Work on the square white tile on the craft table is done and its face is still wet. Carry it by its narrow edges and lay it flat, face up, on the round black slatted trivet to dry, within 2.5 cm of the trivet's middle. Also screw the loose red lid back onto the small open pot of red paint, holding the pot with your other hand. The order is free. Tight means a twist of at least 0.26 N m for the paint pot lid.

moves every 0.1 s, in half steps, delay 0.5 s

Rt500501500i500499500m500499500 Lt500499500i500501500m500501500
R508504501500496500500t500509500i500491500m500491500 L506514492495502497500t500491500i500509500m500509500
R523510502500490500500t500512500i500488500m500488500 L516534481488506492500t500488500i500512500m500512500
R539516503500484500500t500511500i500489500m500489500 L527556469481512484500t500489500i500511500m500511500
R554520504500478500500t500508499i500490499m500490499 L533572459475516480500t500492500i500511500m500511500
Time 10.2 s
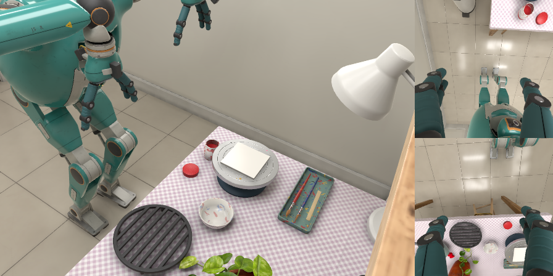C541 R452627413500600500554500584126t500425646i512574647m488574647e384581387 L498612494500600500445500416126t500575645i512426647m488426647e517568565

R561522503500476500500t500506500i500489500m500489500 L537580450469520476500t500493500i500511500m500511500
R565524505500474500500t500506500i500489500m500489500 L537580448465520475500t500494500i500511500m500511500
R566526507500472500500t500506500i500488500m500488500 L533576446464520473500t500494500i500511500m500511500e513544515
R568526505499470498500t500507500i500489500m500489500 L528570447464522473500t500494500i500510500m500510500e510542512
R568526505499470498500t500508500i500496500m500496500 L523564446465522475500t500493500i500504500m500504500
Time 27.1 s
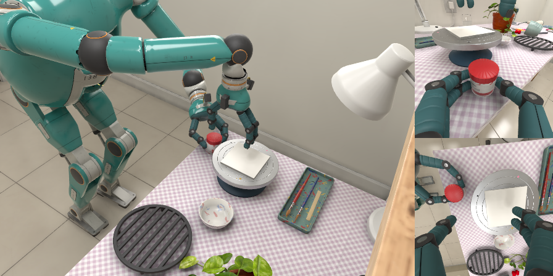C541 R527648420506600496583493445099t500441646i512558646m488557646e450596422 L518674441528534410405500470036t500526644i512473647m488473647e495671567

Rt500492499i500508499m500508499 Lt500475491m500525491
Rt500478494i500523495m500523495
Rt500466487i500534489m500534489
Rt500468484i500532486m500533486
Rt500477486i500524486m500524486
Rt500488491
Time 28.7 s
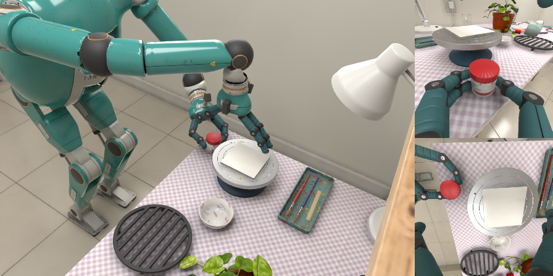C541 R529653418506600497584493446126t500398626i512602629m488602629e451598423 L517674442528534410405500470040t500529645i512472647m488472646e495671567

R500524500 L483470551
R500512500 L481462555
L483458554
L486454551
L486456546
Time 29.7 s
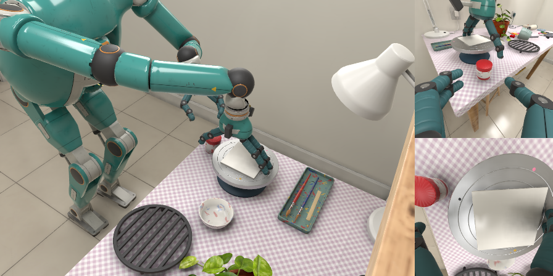C541 R531666416506600496584493446126t500398626i512602629m488602629e453606427 L511659463528534410405500470074t500546645i512455647m488455646e496667585

hold
R498500501
R494498502i500502499m500501500
R490498506
R483498511i500500499
R476498515i500499501e476490460
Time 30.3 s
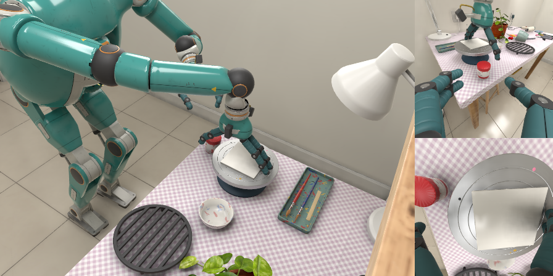C541 R531666416506600496584493446126t500398626i512602629m488602629e453606427 L510656466528534410405500470074t500546645i512455647m488455646e496665588

R470500518i500499501m500499501
R469500519m500499500
R467500520
R467500520m500499500
R467500520
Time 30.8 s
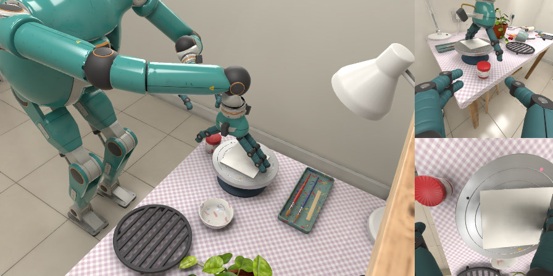C541 R527666418506600496584493446126t500398626i512603628m488604628e449605420 L510656466528534410405500470074t500546645i512455647m488455646e496665588

R469500519
R472500519
R476500515
R482496510
R494476505
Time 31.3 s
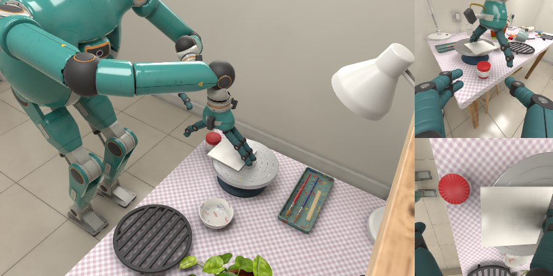C541 R518666424506600496584493446126t500398626i512603628m488602629e442604411 L510656466528534410405500470074t500546645i512455647m488455646e497665588

R504456499500494500500e504470505
R509458495500468500500
R508474494500438503500 L500500500
R508484494501422504500
R510486494501416504500
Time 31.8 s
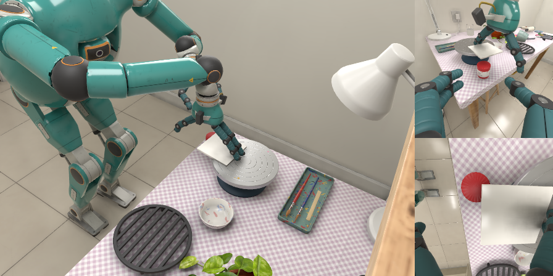C541 R513664427506600496584493446126t500398626i512603628m488602629e438603407 L510656466528534410405500470074t500546645i512455647m488455646e497665588

R510490494500412503500
R512490495500410503500e513492515
R510490494497410503500
R510488494497414503500
R509490495497420503500
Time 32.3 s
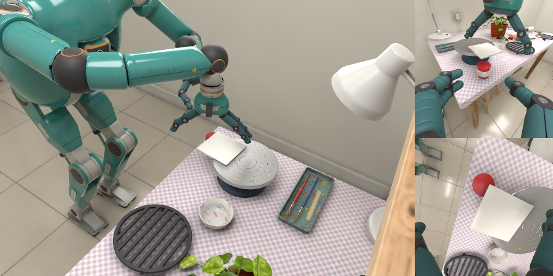C541 R515656425504600500600496508126t500398626i512603629m488602629e440599409 L510656466528534410405500470074t500546645i512455647m488455646e496665588

R507492496498432501500
R504494499500460500500
R502498499500486500500
hold
hold
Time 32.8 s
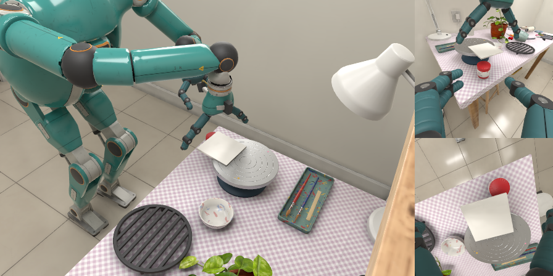C541 R518653424501600501568499573126t500398626i512603629m488602629e444598413 L510656466528534410405500470074t500546645i512455647m488455646e497665588

hold
Rt500503503i500496503m500497503
Rt500512510i500487509m500488509
Rt500521516i500478515m500478515
Rt500523516i500476514m500476514
Ri500482510m500482510
Ri500490505
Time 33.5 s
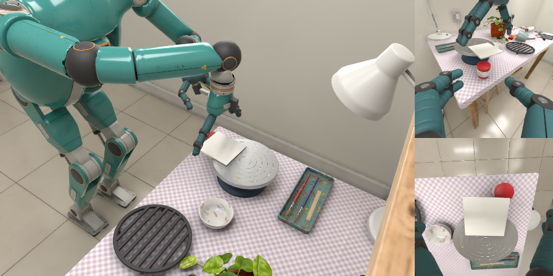C541 R518652424500600501554499584126t500399626i512602629m488601629e444598414 L510656466528534410405500470074t500546645i512455647m488455646e497665588

Rm500496502
hold
R500502500500502500500t500505500i500495500m500496500
R500510506500508500500t500510500i500491500m500491500
R501522510500514500500t500508503i500494502m500494502
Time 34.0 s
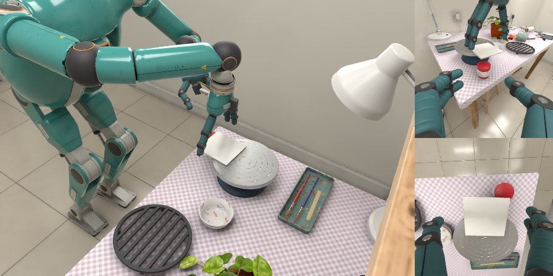C541 R518652424500600501554499584126t500423644i512576645m488576645e444598414 L510656466528534410405500470074t500546645i512455647m488455646e497665588

R501530507500512500500t500501500i500499500m500499500
R501530504t500501499i500497499m500497499
R500524503500502500500i500498499m500498499
R498520501t500503499i500497499m500497499
R500510500t500509502i500494501m500494501
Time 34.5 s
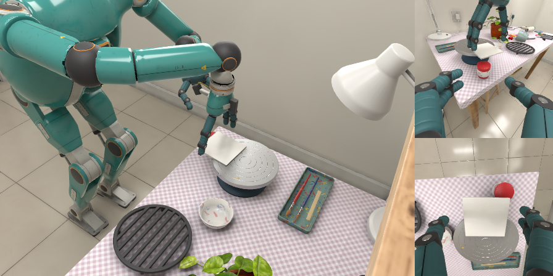C541 R518654425500600501557499582119t500432646i512567647m488568647e444600414 L510656466528534410405500470074t500546645i512455647m488455646e497665588

Rt500520503i500485503m500485503
Rt500502501i500497501m500497501
Rt500493498i500504499m500504499
Rt500494499i500503499m500503499
Rt500506500i500495500m500495500
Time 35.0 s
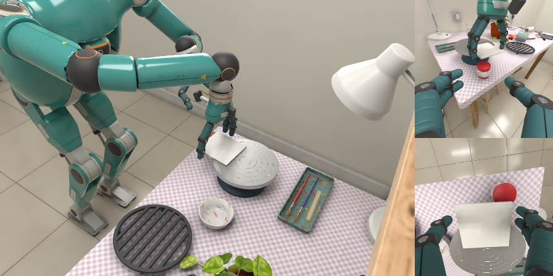C541 R518661425500600501561499579110t500436646i512563647m488563647e444603414 L510656466528534410405500470074t500546645i512455647m488455646e497665588

Rt500517501i500487501m500487501
Rt500506499i500496499m500496499
Rt500500499i500502499m500502499
Rt500507500i500496500m500496500
R500500500t500515501i500489502m500489502
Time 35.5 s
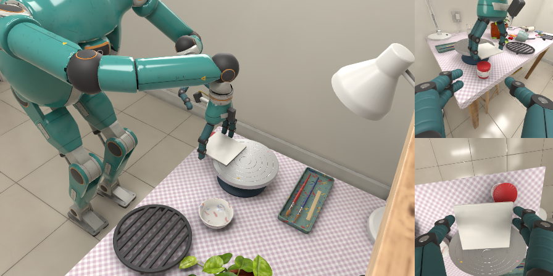C541 R518661425500600501561499579104t500439646i512560647m488560647e445603414 L510656466528534410405500470074t500546645i512455647m488455646e497665588

Rt500518501i500486502m500486502
Rt500518500i500484501m500484501
Rt500519499
Ri500485500m500485500
Rt500519500
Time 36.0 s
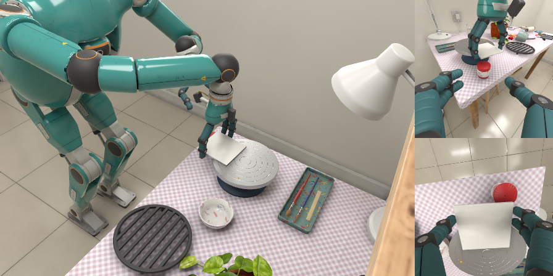C541 R518661425500600501561499579097t500444646i512557647m488557647e445603414 L510656466528534410405500470074t500546645i512455647m488455646e497665588

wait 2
R500498500
R500494500
R500486500
R500480500e501482502
hold
R500496500
R500500500
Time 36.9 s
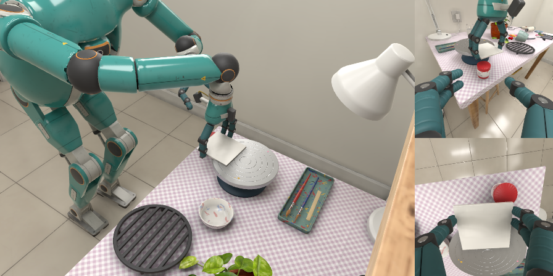C541 R518660425500600501561499579095t500444646i512556647m488556647e445603414 L510656466528534410405500470074t500546645i512455647m488455646e497665588

hold
hold
hold
R499480498
R495464494
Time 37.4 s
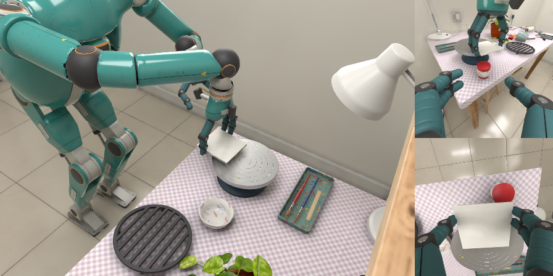C541 R518658425500600501561499579095t500444646i512556647m488556647e445601414 L510656466528534410405500470074t500546645i512455647m488455646e496665588

R482462473
R467470449
R455486428
R444500416
R442506410e439498447
R440508409e438496453
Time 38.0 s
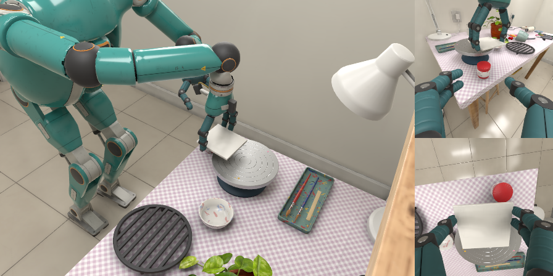C541 R516651421501600501561499579095t500444646i512556647m488556647e443598412 L510656466528534410405500470074t500546645i512455647m488455646e496665588

R439506407e441498458
R439506407
R440508409
R440508409
R442506410
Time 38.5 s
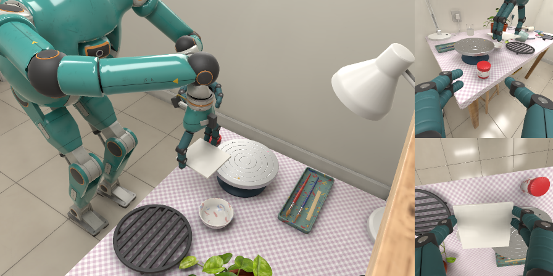C541 R502651400501600501561499579095t500444646i512555647m488556647e427597398 L510656466528534410405500470074t500546645i512455647m488455646e497665588

R444510413
R454526431497500500500e467504486
R468540451
R485542476
R496536493
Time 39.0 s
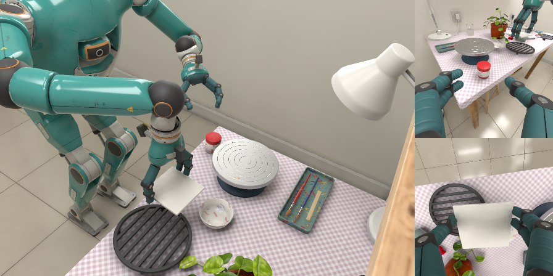C541 R483654372500600501561499579095t500444646i512555647m488556647e412598389 L510656466528534410405500470074t500546645i512455647m488455646e496665588

R500522500
hold
hold
R500498500
hold
